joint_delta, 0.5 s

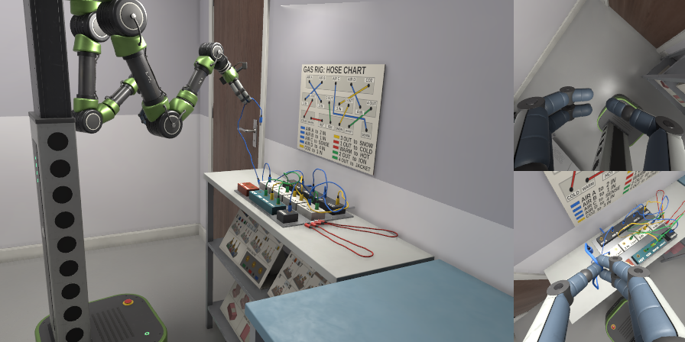R joints -14 18 128 0 -94 131, 592 -163 1222, 46 -39 -80, -65 -76 0, 0, tips 0 -5 146, 12 5 147, -12 6 147. L joints 26 -14 141 27 -110 100, 358 341 1058, 11 33 -94, 48 -84 -24, 16, tips 0 17 130, 12 -16 131, -12 -16 130. Torso joints 743. Base. Camera -299 -1572 1334, 54 80 -24, 83 -55 3

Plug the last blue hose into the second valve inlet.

R437621363516487545501t500508497i500493497m500494498 L500500500501500500501t500500500i500501500m500501500 B500500500
